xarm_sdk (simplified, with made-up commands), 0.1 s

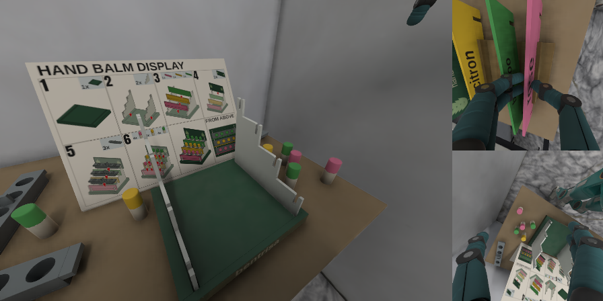R 268 -400 344, 1 1 -100, -54 84 0, 126, tips 0 -75 146, 12 74 147, -12 74 147. L 278 492 69, 31 -1 -95, -95 1 -31, 11, tips 0 14 145, 12 -14 147, -12 -14 147. Base. Head -30 33. Camera 185 -44 293, 72 -42 -55, -50 -87 0
right.set_servo_cartesian([268.1, -399.6, 343.9, -179.9, 0.7, -147.0])
right.set_gripper_position(850)
right.move_thumb(0.0, -74.9, 145.6)
right.move_index(11.5, 73.6, 146.7)
right.move_middle(-11.5, 73.6, 146.7)
left.set_servo_cartesian([277.9, 492.4, 68.9, -162.0, -0.1, -90.7])
left.set_gripper_position(74)
left.move_thumb(0.0, 14.4, 145.0)
left.move_index(11.5, -13.7, 146.6)
left.move_middle(-11.5, -13.7, 146.8)
base.move(0.0, 0.0, 0.0)
head.move(-29.9, 33.2)

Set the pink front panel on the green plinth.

left.set_servo_cartesian([277.9, 492.4, 64.9, -161.9, -0.1, -90.7])
left.set_gripper_position(76)
left.move_thumb(0.0, 14.6, 145.1)
left.move_index(11.5, -13.6, 146.6)
left.move_middle(-11.5, -14.1, 147.5)
base.move(0.3, 0.0, 0.0)
